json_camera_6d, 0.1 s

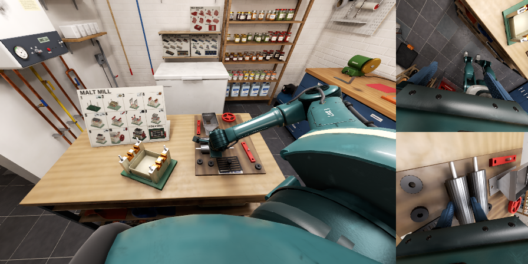R 73 83 670, -1 27 96, -3 -96 27, 40. L -372 138 131, 0 74 68, 85 -36 39, 110. Base. Head -32 43. Camera 557, 0 -73 -68
{"right": {"position": [0.073, 0.083, 0.670], "rotation": [-0.999, 0.025, -0.021, -0.030, -0.963, 0.269], "gripper": 0.040}, "left": {"position": [-0.372, 0.138, 0.131], "rotation": [-0.529, -0.575, 0.624, 0.849, -0.359, 0.388], "gripper": 0.110}, "base": [0.000, 0.000, 0.000], "head": [-0.556, 0.749]}

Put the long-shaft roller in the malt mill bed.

{"right": {"position": [0.070, 0.064, 0.652], "rotation": [-1.000, 0.013, -0.021, -0.018, -0.963, 0.269], "gripper": 0.000}, "left": {"position": [-0.372, 0.138, 0.130], "rotation": [-0.529, -0.575, 0.624, 0.849, -0.359, 0.388], "gripper": 0.110}, "base": [0.000, 0.000, 0.000], "head": [-0.553, 0.748]}
